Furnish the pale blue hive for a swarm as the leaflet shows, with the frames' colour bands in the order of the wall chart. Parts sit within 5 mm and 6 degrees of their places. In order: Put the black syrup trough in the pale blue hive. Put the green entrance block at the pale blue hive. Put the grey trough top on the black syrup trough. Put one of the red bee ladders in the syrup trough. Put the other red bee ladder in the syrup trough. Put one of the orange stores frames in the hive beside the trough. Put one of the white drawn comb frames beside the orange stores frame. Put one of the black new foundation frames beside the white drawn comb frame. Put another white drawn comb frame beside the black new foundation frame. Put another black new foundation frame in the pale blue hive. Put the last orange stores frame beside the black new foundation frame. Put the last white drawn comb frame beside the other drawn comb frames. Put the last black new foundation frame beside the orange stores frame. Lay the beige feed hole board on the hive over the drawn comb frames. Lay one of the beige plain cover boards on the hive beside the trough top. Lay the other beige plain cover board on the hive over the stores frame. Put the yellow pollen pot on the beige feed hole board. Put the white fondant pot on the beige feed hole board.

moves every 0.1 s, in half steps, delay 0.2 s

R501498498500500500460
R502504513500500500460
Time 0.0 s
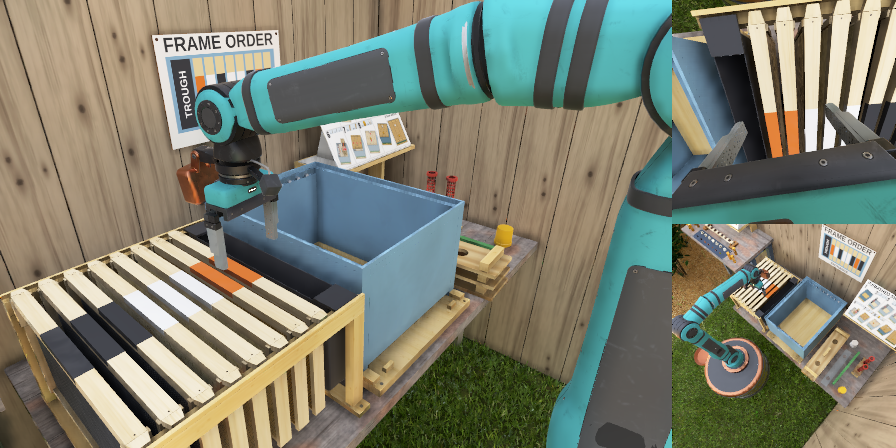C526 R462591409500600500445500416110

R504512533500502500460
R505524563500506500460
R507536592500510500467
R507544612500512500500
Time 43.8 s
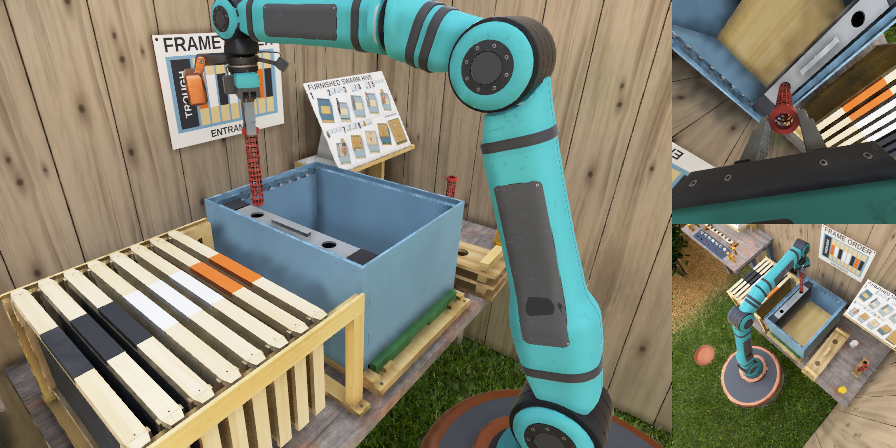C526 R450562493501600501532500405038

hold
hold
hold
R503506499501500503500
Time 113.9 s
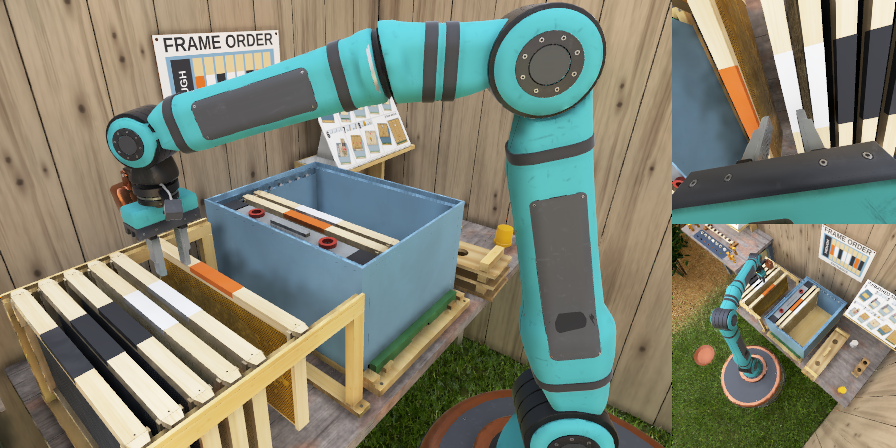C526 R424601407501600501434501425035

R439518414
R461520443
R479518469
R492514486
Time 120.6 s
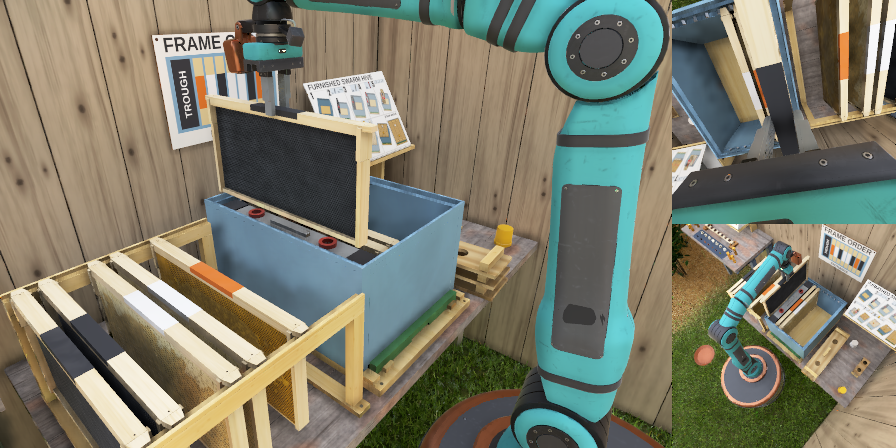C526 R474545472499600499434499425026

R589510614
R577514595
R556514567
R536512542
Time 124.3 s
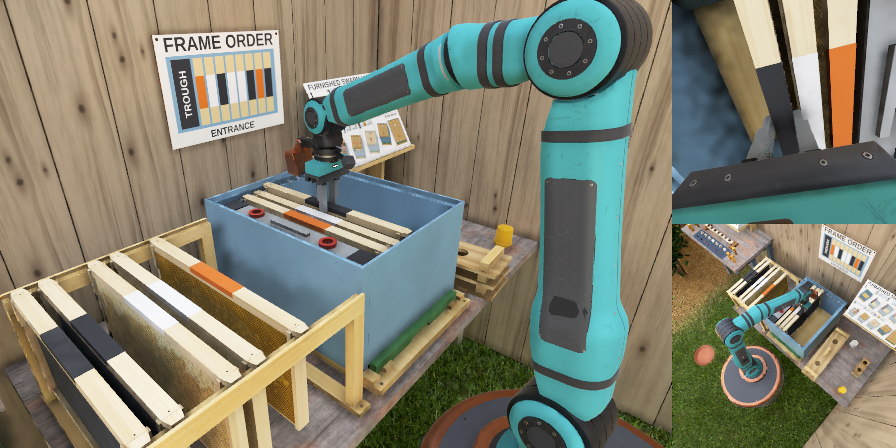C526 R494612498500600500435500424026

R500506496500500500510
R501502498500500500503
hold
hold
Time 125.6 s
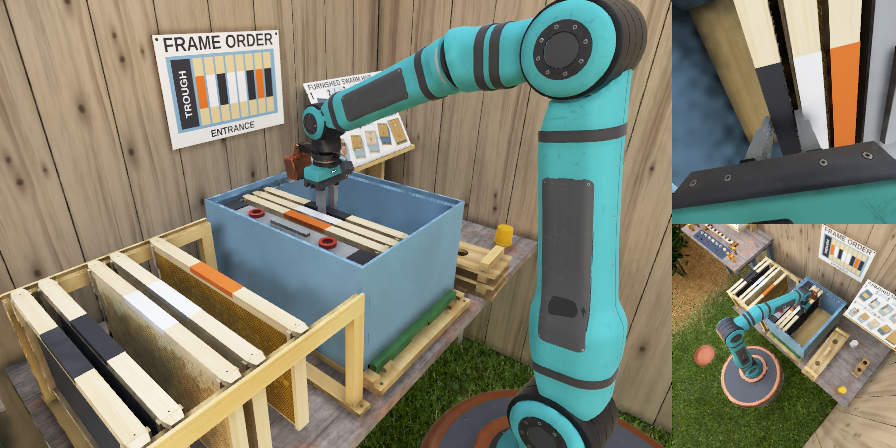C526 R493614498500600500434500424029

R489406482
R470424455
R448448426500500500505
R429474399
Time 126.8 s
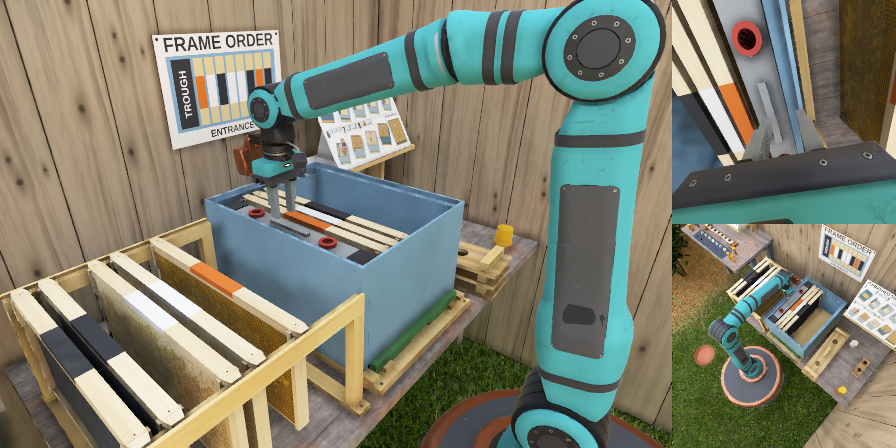C526 R466600461501600501434501425034

R408502375
R410500376
R410500376
R411500375
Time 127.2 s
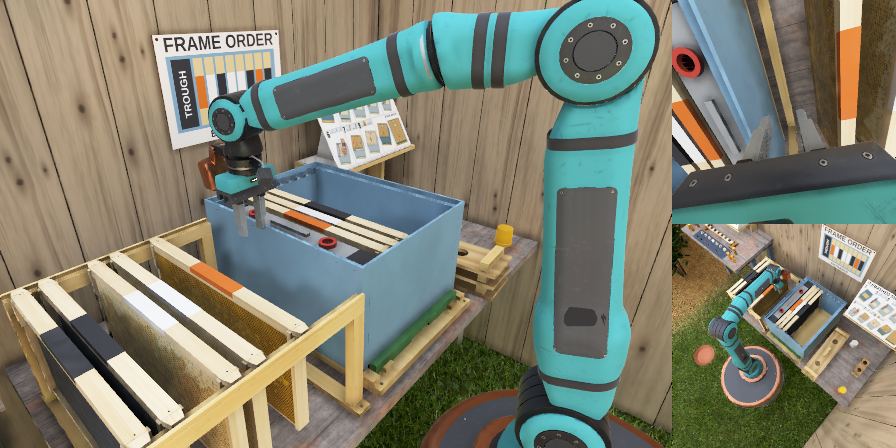C526 R452601442501600501434501424034

R411502375
R410502376
R412504380
R425512394
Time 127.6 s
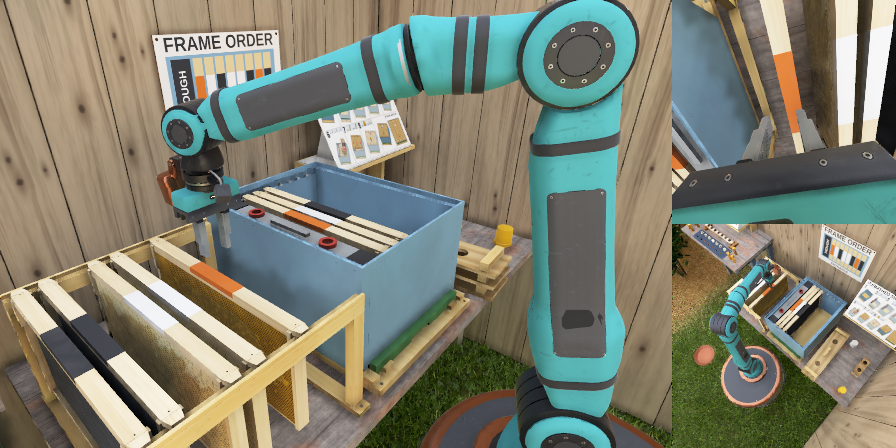C526 R438601423501600501434501424034

R441516415499502502500
R461520443
R479516469
R492512486
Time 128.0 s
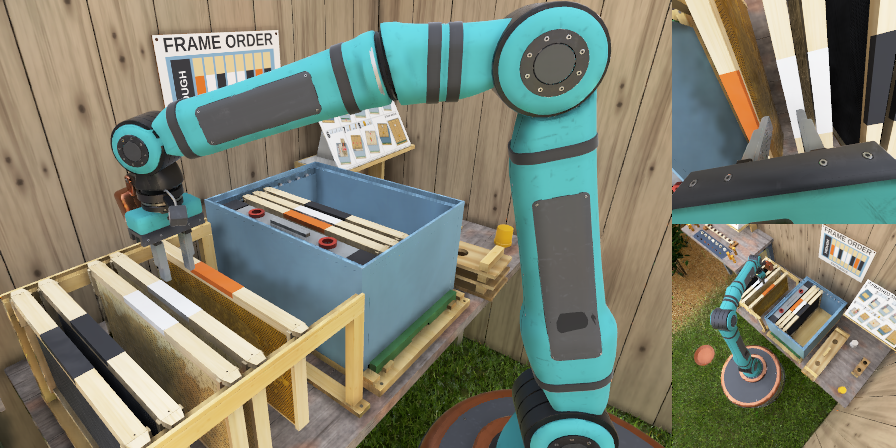C526 R428603408501600501434501425034

R499508495
hold
hold
hold
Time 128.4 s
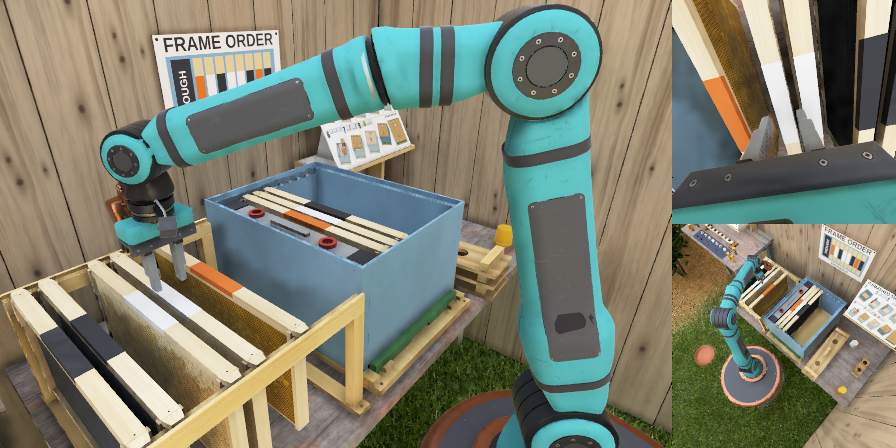C526 R426605406500600500434501425034

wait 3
R502496504
hold
hold
R503498502
hold
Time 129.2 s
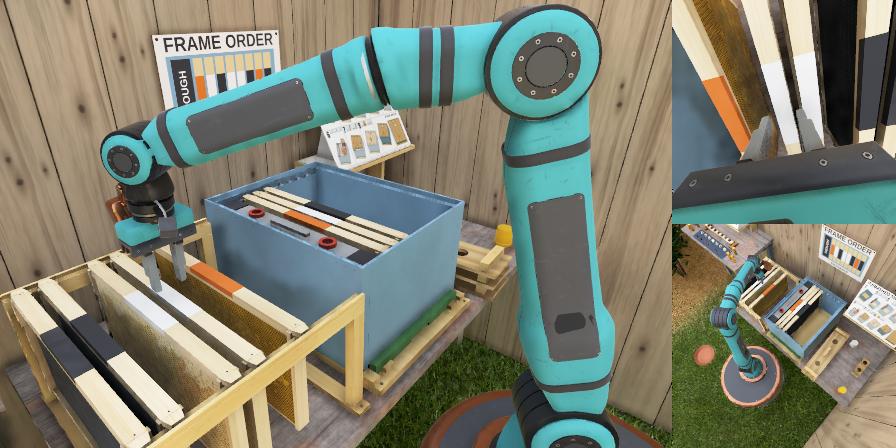C526 R426605407500600500434500425034

hold
R503514502499498502500
R506532501
R506544501
R504544500
R503538502
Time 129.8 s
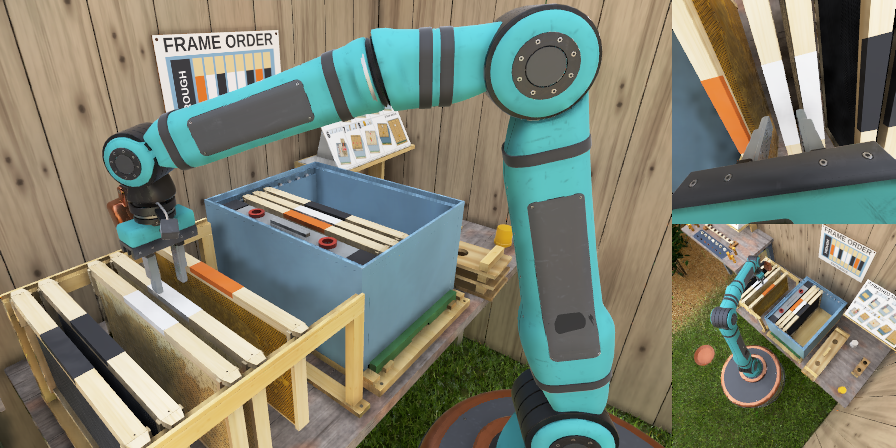C526 R427608407500600500434500425034

R502530501
hold
R503510499
hold
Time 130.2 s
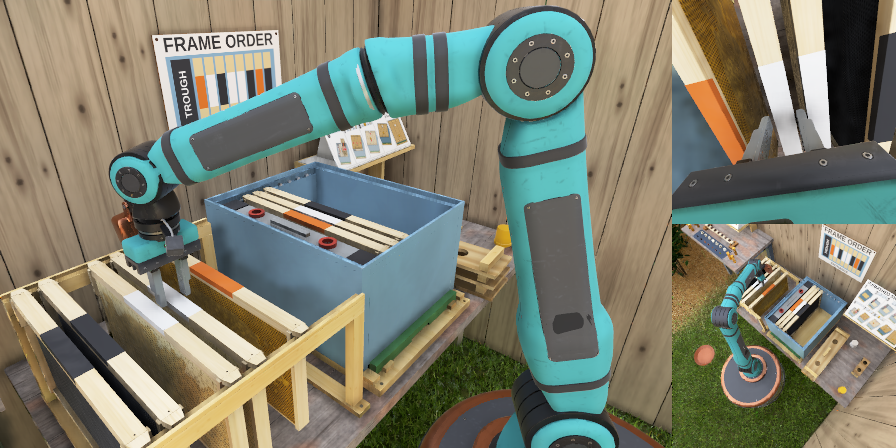C526 R427615407500600500434500424034

R502498501500500500481
hold
hold
hold
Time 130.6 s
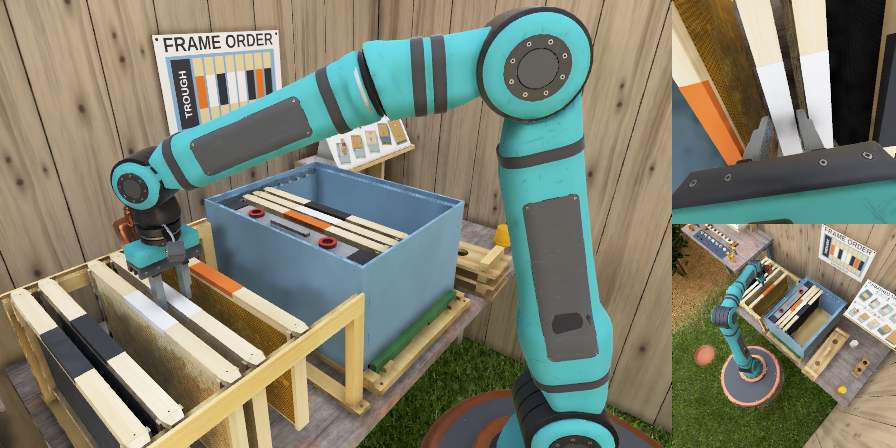C526 R427616407500600500434500424026

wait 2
R502470501
R502438501
R503396499
R504362500
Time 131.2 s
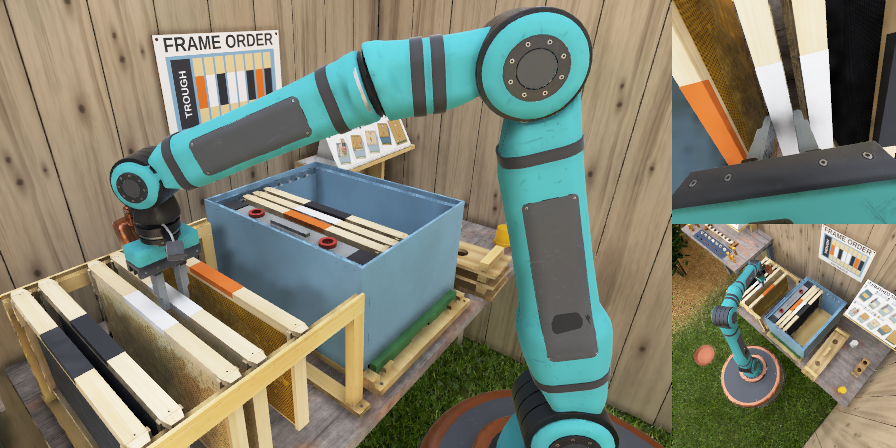C526 R427613407500600500434500424027

R503344499
R502338501
R502338501
R502338501
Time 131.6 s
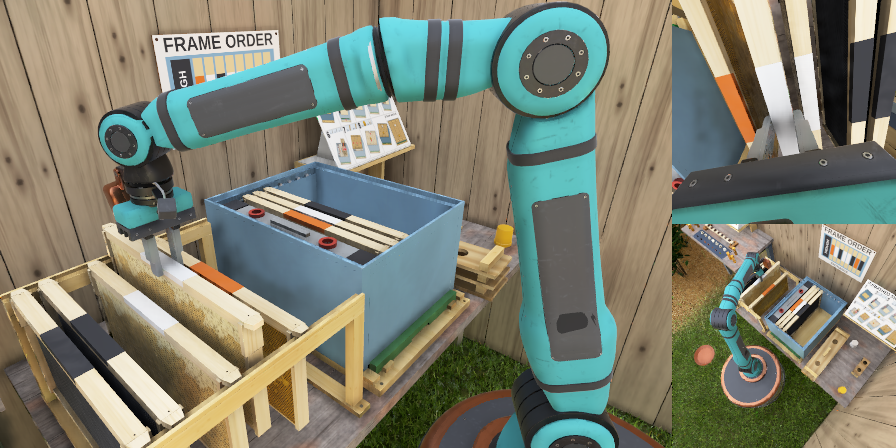C526 R427592407500600500434500424027

R502340501
R507344504
R521356524
R542372547
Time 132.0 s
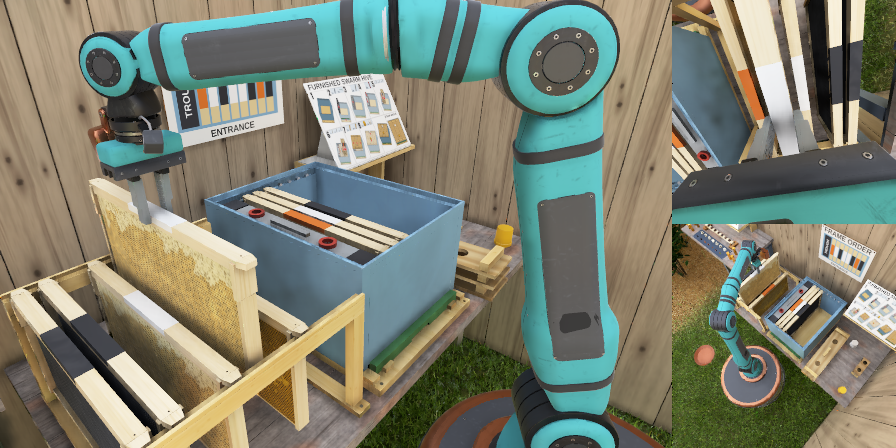C526 R427568407500600500434500424027

R563400578
R579426599
R587450613
R592464620
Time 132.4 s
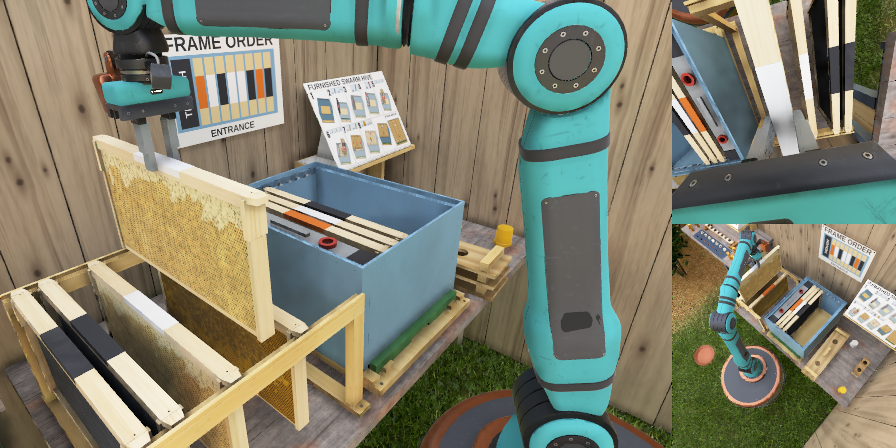C526 R434552416500600500435500424027

R593474623
R595478624
R596480625
R596482625
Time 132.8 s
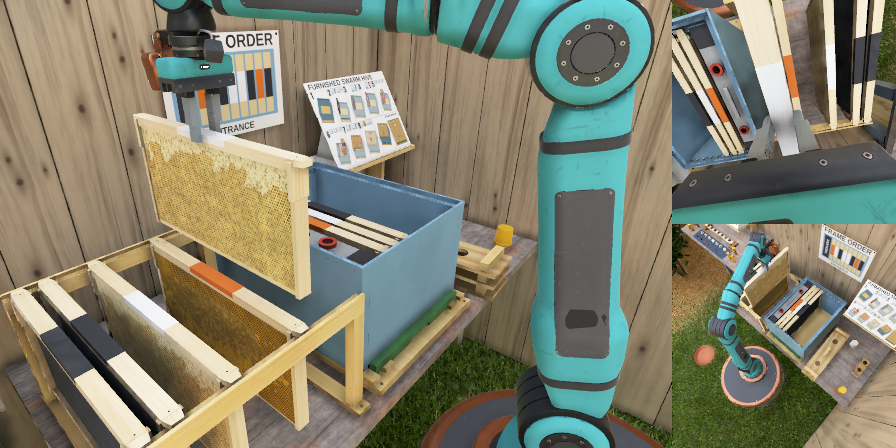C526 R448547435500600500435500424027

R595484627
R594488626500502500500
R594492626
R595496624
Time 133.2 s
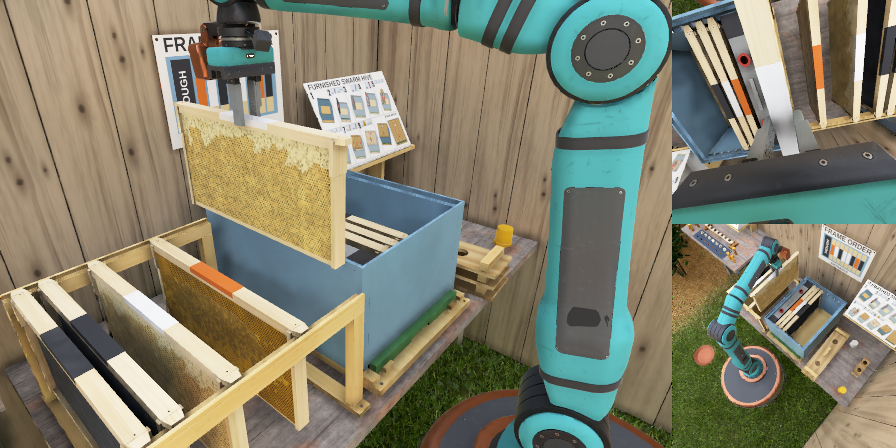C526 R462546454500600500435499424027

R596498625
R596502625
R595502627
R594504626
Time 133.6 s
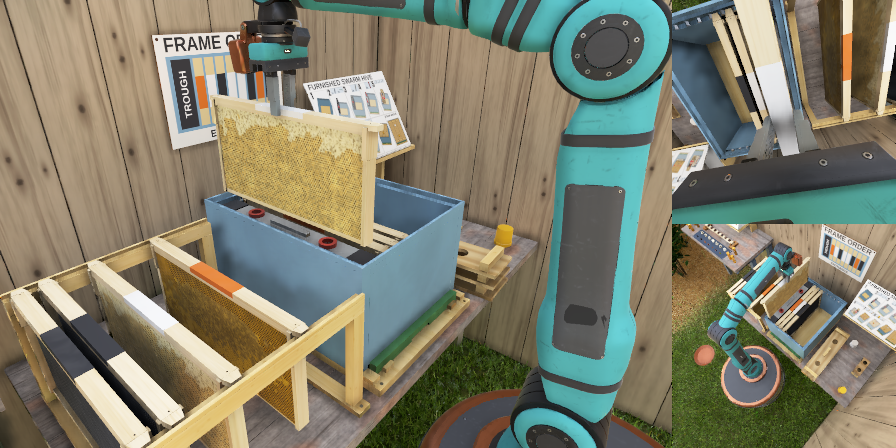C526 R476546473500600499434499425027

R594504626502502501500
R591506622
R583508608502500501500
R569510588
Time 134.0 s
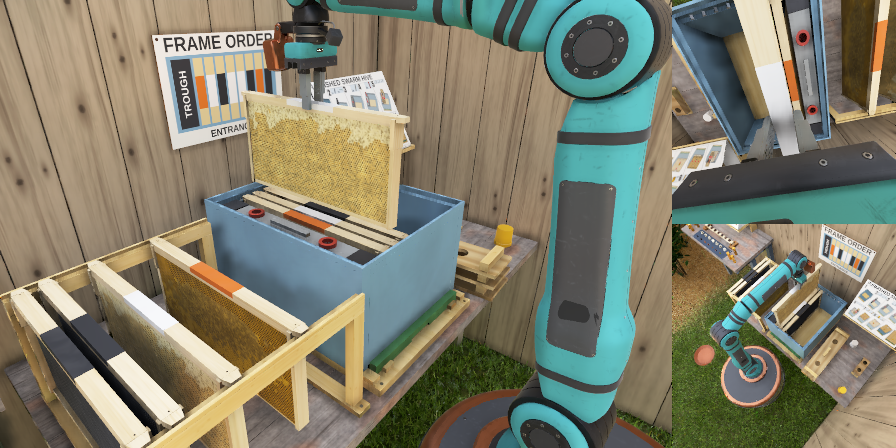C526 R492547495499600500434499425026

R550510561
R532508537
R517504519
R509502508
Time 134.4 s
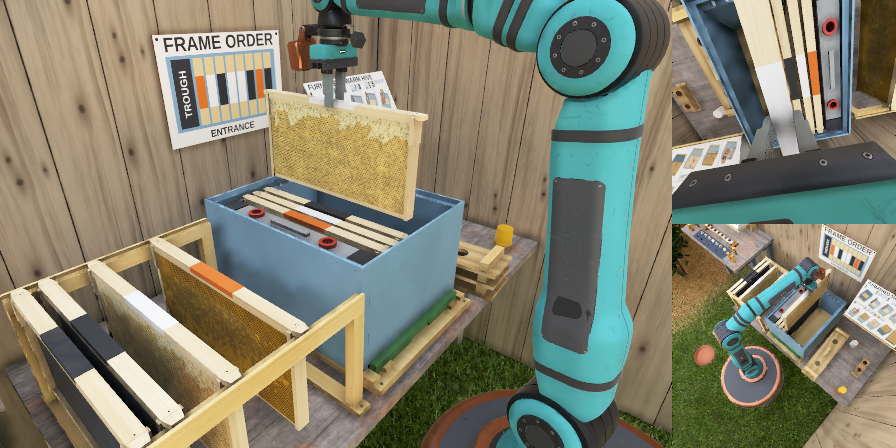C526 R499549505499600500434499425026

hold
hold
hold
hold
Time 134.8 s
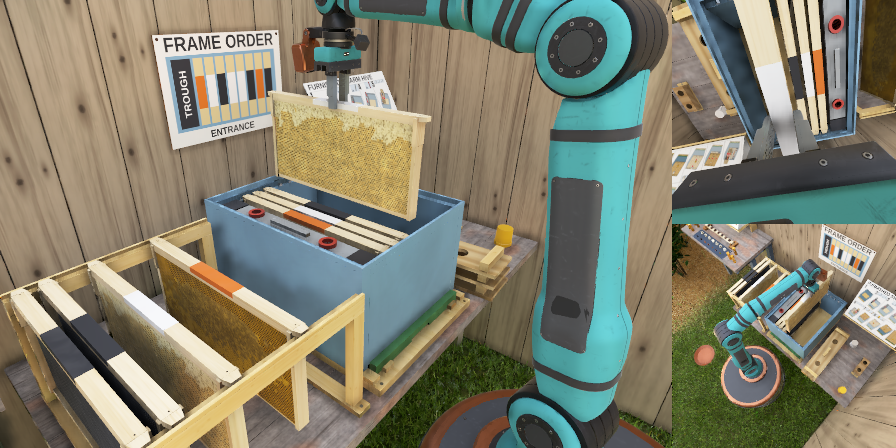C526 R500550506499600500434499425026

hold
hold
R499494495
hold
hold
R500494496
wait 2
R500514496
R500538496499500497500
